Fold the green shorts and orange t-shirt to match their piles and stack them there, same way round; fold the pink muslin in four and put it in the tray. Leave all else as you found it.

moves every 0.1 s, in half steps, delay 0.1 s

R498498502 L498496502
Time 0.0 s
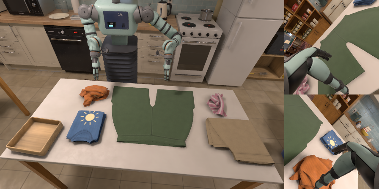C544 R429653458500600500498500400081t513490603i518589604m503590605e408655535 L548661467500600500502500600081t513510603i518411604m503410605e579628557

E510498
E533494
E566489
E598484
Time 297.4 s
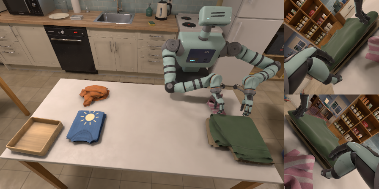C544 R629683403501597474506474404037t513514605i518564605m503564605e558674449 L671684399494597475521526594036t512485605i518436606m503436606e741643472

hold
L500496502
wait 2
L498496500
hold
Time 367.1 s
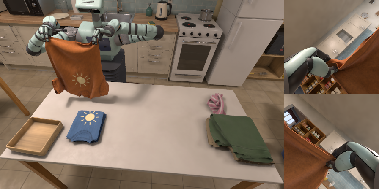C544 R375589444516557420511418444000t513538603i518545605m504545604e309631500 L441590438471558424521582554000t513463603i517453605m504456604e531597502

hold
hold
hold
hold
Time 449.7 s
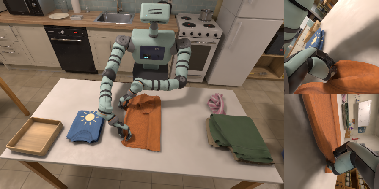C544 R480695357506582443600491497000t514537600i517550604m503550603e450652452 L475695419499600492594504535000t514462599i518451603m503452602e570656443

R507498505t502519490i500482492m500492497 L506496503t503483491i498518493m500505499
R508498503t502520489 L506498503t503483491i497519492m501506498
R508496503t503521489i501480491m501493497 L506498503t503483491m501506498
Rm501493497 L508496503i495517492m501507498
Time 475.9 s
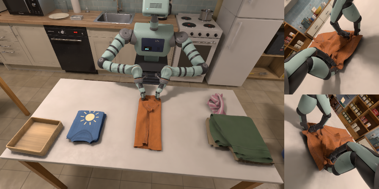C544 R507695442502600492529491405006t513533603i518549604m504552604e431657498 L535695441496600492542509590001t514465602i517453603m504450604e620656483

R502498498t504526485i499483492 L498496498t503476487m500509497
R502498496t504526485i500482492m500491497 L498496498i497516493
L498496498t501475486m501508497
R500496498t504527485 L500498498i495517492m501508497
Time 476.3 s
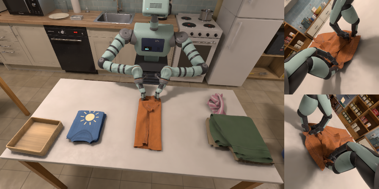C544 R507695441502600492529491405001t513535603i516549604m504549604e431657498 L535695440496600492542509590000t514464602i518452604m503453603e619656483

Ri501480491m500491496 L500498498t504476486i501520491
Rt505528484 Lm501508497
Rm501491496 Lt503475485
R500498502 Li498520490m500508496
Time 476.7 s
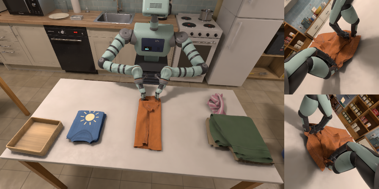C544 R507695440502600492529491405001t513535603i516549604m503549604e431657498 L535695440496600492542509590000t515463602i518453604m504455604e619656483

hold
Lt502474485i498520490
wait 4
R500492500 L500492502t502474485i498521490
R500486500 L500486500
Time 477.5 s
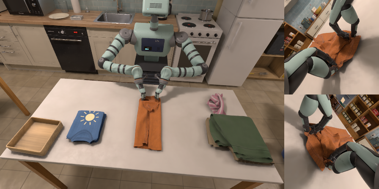C544 R507694440502600492529491405001t513535603i517549604m504549604e431656498 L534694440496600492542509590000t515463602i518453605m503456603e619656482

R500480500 L500480500
R502474498 L500474500
R502470496 L500470498t503473484m501507496
R500470496 L500468496
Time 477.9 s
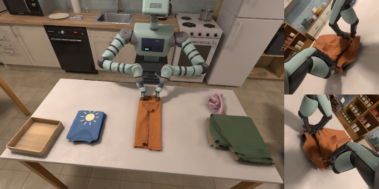C544 R507690439502600492529491405001t513535603i517549604m504549604e431654496 L534690439496600492542509590000t514463602i517453605m504456603e619653481

R500470498 L500470496i499522489
R500472498 L500472498
R500478498 L500478500
R500484500 L500484500
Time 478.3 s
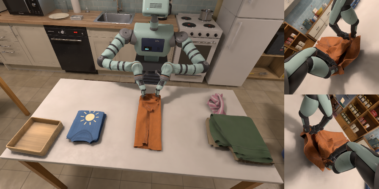C544 R507684438502600492529491405001t513535603i517549604m504549604e431651495 L534684438496600492542509590000t515463602i518453605m505455603e619650480

R500490502 L500490500
hold
L500496502
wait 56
R500490498500502500500 L502490498
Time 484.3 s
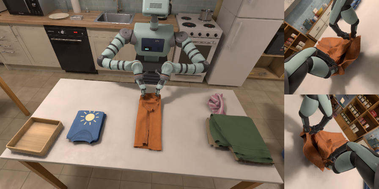C544 R507684438502600492529491405001t513535603i517549604m504549604e431650495 L534683438496600492542509590000t515463602i518453605m505455603e619650480

R497484494 L501484494
R497476488 L501476488
R497470484500502500500 L500470482500498500500
R496466482 L502466480
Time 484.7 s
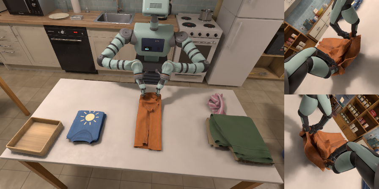C544 R507680436502600492528491404001t513535603i517549604m504549604e432648493 L535680436496600492542509590000t515463602i518453605m505455603e618647479

R496462482500502500500 L502462478500498498500
R494460480500504500500 L502462476
R494462480 L500460476500498500500
R496462480502502502500 L502460478
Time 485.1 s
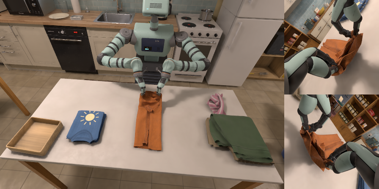C544 R506673431502600492526492404001t513535603i517549604m504549604e433643491 L535673430497600493541508591000t515463602i518453605m505455603e616642476

R496460480 L502462478502498500500
R496464482500502500500 L502464478
R497468484 L500468482
R497474488500502500500 L501474488
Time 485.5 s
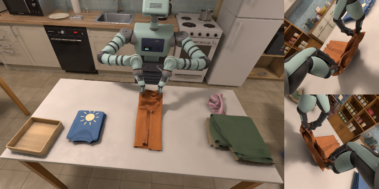C544 R505665427502600493525493403001t513535603i517549604m504549604e435638489 L535665425497600494540507591000t515463602i518453605m505455603e614637475

R497480492 L501482492498498500500
L500488496
hold
hold
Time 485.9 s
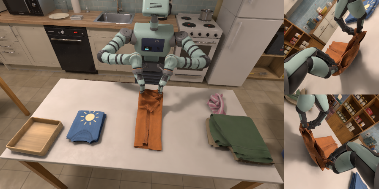C544 R504662425502600493524493403001t513535603i517549604m504549604e436637489 L535662422497600493539508592000t515463602i518453605m505455603e614636474

hold
R500496502
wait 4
B504500500
B514500500
L500500498502500500500 B527500500
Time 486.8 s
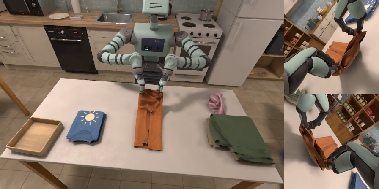C544 R504662424502600493524493403001t513535603i517549604m504549604e436637486 L535662422497600493539508592000t515463602i518453605m505455603e613636472

B538500500
B546500500
B550500500
B549500500
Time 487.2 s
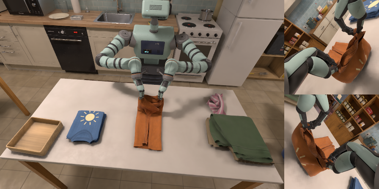C544 R503663405502600494524493403001t513535603i517549604m504549604e434637467 L533663403497600494539507592000t515463602i518453605m505455603e611636453

B543500500
B534500500
B522500500
L501492510
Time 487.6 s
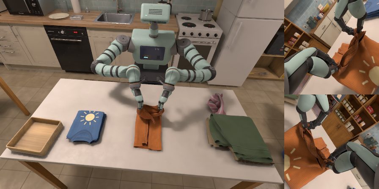C544 R501663388502600494524493403001t513535603i517549604m504549604e432637452 L532663386497600494539507592000t515463602i518453605m505455603e611636438

hold
hold
hold
hold
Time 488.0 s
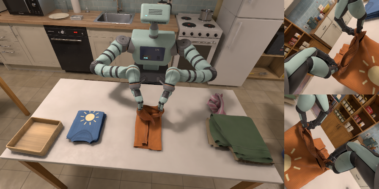C544 R501661389502600493524493403001t513535603i517549604m504549604e432637452 L532661387497600493539507592000t515463602i518453605m505455603e610636438

hold
hold
hold
hold
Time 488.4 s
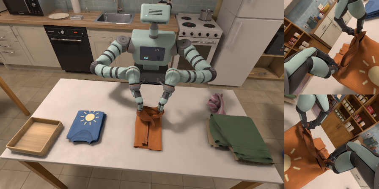C544 R501662388502600494524493403001t513535603i517549604m504549604e433637452 L532662385497600494539507592000t515463602i518453605m505455603e610636438

hold
hold
hold
hold
